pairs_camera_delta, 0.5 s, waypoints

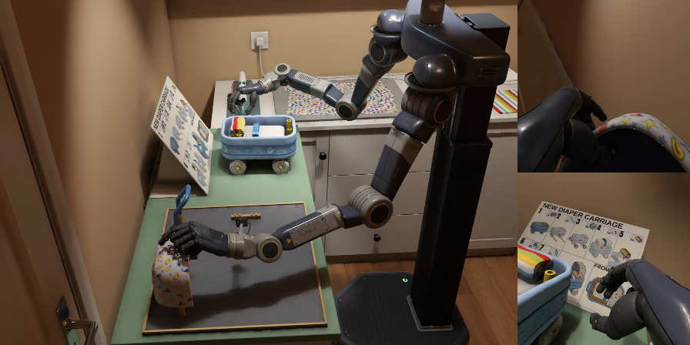R -76 -227 1961, -37 93 -2, -88 -35 -32, 30, tips 15 24 124, 24 69 125, 7 69 125, -10 40 66, -22 39 60. L -215 184 1245, -90 43 7, 40 74 54, 22, tips 15 -21 124, 16 -73 125, 6 -43 74, -10 -40 66, -22 -39 60. Base. Camera 973, -3 -85 -53

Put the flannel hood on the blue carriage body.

R: position x=+0 y=+0 z=+0 rotation rx=+0.0 ry=+0.0 rz=+0.1 grip=+1 thumb thumb_x=+0 thumb_y=+0 thumb_z=+0 index index_x=-1 index_y=+0 index_z=+1 middle middle_x=+0 middle_y=+0 middle_z=+0 ring ring_x=+0 ring_y=+0 ring_z=-1 little little_x=+0 little_y=+0 little_z=+0 | L: position x=+0 y=+0 z=+0 grip=-12 thumb thumb_x=-1 thumb_y=-7 thumb_z=+0 index index_x=-1 index_y=+7 index_z=+0 middle middle_x=+0 middle_y=+0 middle_z=+0 little little_x=+0 little_y=+0 little_z=+0 | base forward=+0 left=+0 turn_left=+0.0
